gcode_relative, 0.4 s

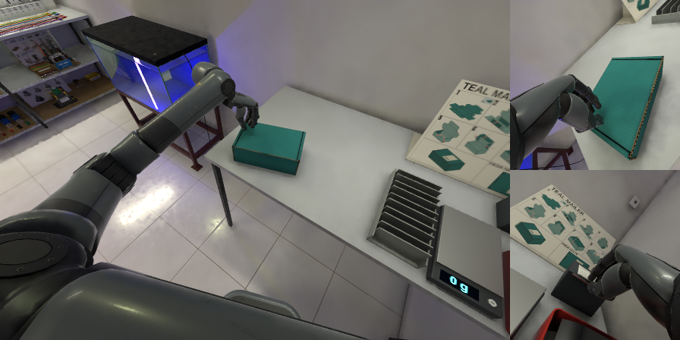R 473 -701 873, 59 -24 -77, 71 -30 64, 1, tips 17 38 123, 24 55 124, 6 58 124, -13 53 121. L 665 171 913, -7 -6 -100, -77 64 1, 12, tips 17 -32 124, 25 -61 125, 6 -61 125, -14 -61 121. Base. Camera 123 17 1379, 59 14 -79, 23 -97 0

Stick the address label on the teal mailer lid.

T1 G91 G1 X-0.4 Y-0.2 Z41.6 A-1.1 B-2.9 C0.0 S0.0
T1 M100 (thumb) 0.5 3.7 -1.0
T1 M100 (index) -1.2 -4.9 -1.2
T1 M100 (middle) 0.0 -1.8 -0.9
T1 M100 (ring) -0.6 -1.6 -0.9
T2 G91 G1 X0.0 Y0.0 Z0.0 A0.0 B0.0 C0.0 S11.9
